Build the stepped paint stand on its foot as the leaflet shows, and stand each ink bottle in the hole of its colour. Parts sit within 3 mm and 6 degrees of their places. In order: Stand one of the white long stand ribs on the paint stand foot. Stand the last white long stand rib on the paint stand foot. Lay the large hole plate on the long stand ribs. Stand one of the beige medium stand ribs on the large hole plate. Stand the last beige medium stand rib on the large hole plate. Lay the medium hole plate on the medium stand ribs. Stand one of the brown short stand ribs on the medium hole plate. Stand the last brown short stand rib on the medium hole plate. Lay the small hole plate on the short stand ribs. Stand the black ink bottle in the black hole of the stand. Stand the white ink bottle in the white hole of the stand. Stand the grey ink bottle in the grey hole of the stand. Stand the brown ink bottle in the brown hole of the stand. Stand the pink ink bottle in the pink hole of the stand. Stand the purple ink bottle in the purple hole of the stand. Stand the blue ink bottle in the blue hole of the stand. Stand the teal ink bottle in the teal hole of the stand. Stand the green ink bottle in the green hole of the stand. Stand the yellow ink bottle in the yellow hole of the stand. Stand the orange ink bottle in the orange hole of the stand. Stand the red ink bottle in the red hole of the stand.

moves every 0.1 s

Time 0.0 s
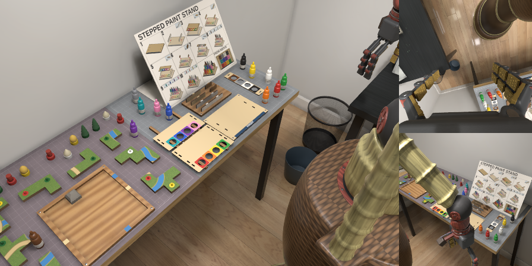C546 R645673487500600500416500446132e620531415

R500498499
B501500503
B503500511
R499499498 B506499523
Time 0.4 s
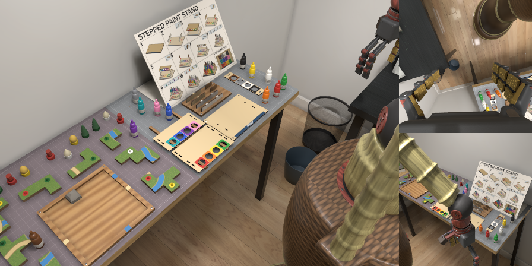C546 R642673488500600500417500444132e619531416

B508499535
B511498545
B514498554
B516498563
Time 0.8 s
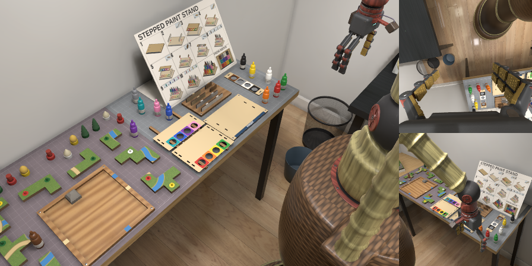C546 R622673496500600499426500433132e610531421

B518498570
B519498576
B520498579
B521498581
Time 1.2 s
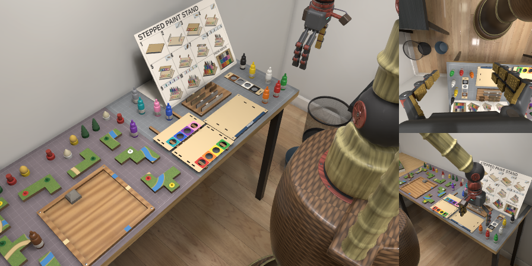C546 R588673503500600499442500418132e593531427

B521498581
B520499580
B519499577
B518498572
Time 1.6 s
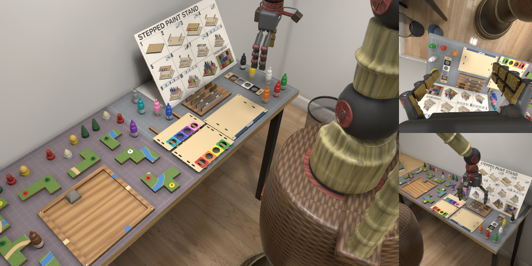C546 R555673503501600500460500408132e574531429

B517498565
B515498556
B512498547
B509499537
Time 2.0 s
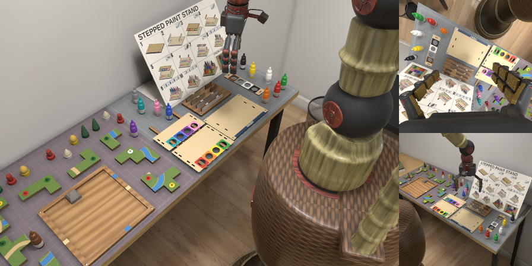C546 R527673497501600500477500403132e560531429

B506499526
B503500514
hold
hold
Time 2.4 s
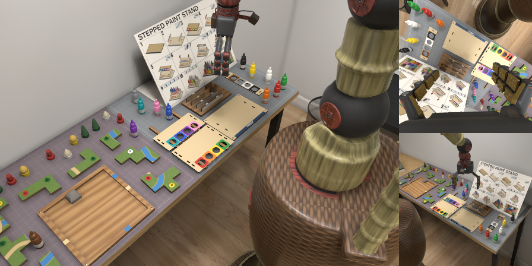C546 R522673495501600500481500402132e556531427

R500498499
hold
hold
hold
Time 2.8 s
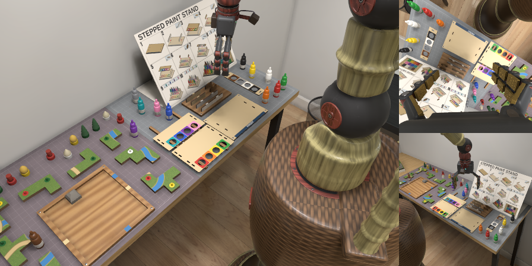C546 R522673495501600500481500402132e556531428

hold
R500498500500507500460
R499500502500515500460
R497509504500526500460
